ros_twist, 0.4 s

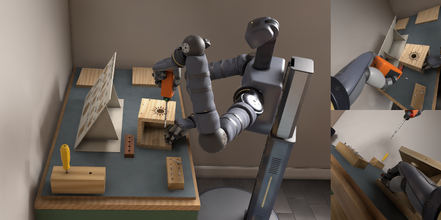R 351 268 39, 41 63 -66, 35 56 75, 0, tips 14 52 121, 22 57 126, 3 55 127, -12 50 122, -28 49 109. L 361 399 390, 0 0 -100, -92 39 -1, 33, tips 31 -21 123, 22 -72 125, 6 -66 124, -10 -43 56, -22 -42 51. Base. Camera 60 1582 1093, 20 -81 -55, -95 -29 8

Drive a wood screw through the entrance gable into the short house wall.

right_twist: {linear: {x: 0.000, y: 0.000, z: 0.000}, angular: {x: 0.00, y: 0.00, z: 0.00}}
right_gripper: {position: 0.000}
right_thumb: {thumb_x: 0.000, thumb_y: 0.000, thumb_z: 0.000}
right_index: {index_x: 0.000, index_y: 0.000, index_z: 0.000}
right_middle: {middle_x: 0.000, middle_y: 0.000, middle_z: 0.000}
right_ring: {ring_x: 0.000, ring_y: 0.000, ring_z: 0.000}
right_little: {little_x: 0.000, little_y: 0.000, little_z: 0.000}
left_twist: {linear: {x: 0.195, y: -0.146, z: 0.019}, angular: {x: 0.03, y: -0.02, z: 0.02}}
left_gripper: {position: 0.018}
left_thumb: {thumb_x: -0.003, thumb_y: 0.000, thumb_z: 0.000}
left_index: {index_x: 0.000, index_y: 0.000, index_z: 0.000}
left_middle: {middle_x: 0.000, middle_y: 0.000, middle_z: 0.000}
left_ring: {ring_x: 0.000, ring_y: 0.000, ring_z: 0.000}
left_little: {little_x: 0.000, little_y: 0.000, little_z: 0.000}
cmd_vel: {linear: {x: 0.000, y: 0.000}, angular: {z: 0.000}}
